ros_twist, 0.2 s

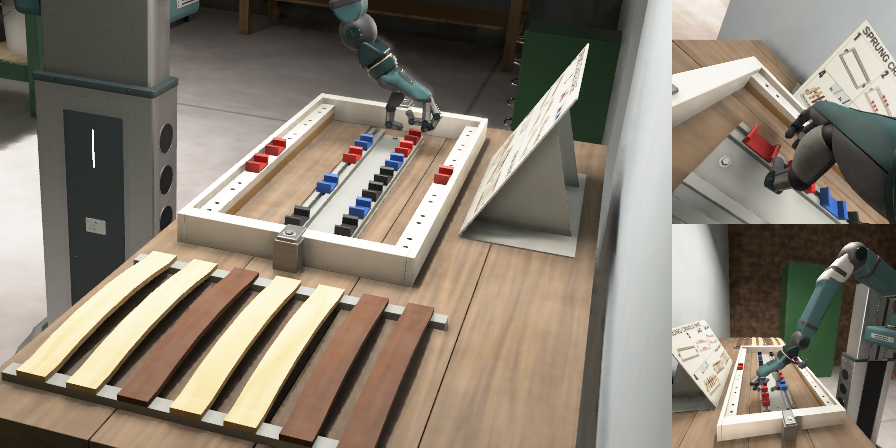R 69 -608 38, -1 -7 -100, 0 -100 7, 22, tips 17 21 107, 17 73 108, 6 43 74. Base. Camera -1797 -949 649, 89 23 -40, 28 -96 7

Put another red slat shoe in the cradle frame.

twist: {linear: {x: 0.000, y: -0.002, z: -0.058}, angular: {x: 0.00, y: 0.00, z: 0.00}}
gripper: {position: 0.021}
thumb: {thumb_x: 0.003, thumb_y: 0.014, thumb_z: -0.001}
index: {index_x: 0.002, index_y: -0.013, index_z: 0.000}
middle: {middle_x: 0.000, middle_y: 0.000, middle_z: 0.000}
cmd_vel: {linear: {x: 0.000, y: 0.000}, angular: {z: 0.00}}
